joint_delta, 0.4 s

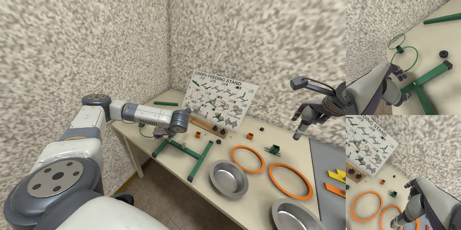R joints 84 31 -60 97 55 -98 54, 614 -118 1118, 0 0 -100, 100 1 0, 67, tips 15 -9 124, 15 102 125, 6 43 75, -10 40 66, -22 39 60. L joints 74 60 -88 123 57 -116 152, 435 338 905, 6 0 -100, 2 -100 0, 38, tips 15 -20 124, 24 -73 125, 7 -74 125, -10 -40 66, -22 -39 59. Torso joints 689. Base. Head 36 39. Camera 119 51 1412, 62 46 -63, 59 -80 0

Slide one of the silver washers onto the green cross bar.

R488476505477528560395469t500521490i500476483m500500500r500500500l500500499 L500500500499500501499499t500500500i500501500m500500500l500500500 B500500500 E500500
